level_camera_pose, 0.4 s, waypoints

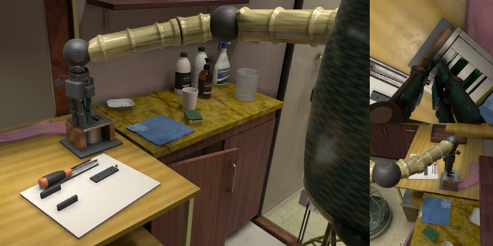R -319 514 1064, -1 100 1, 43 0 90, 15. Base. Camera 635, 3 43 90, 100 -6 0
R420628516499600501543500590015 B500500500

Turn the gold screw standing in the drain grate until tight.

R420628514498600500502500600015
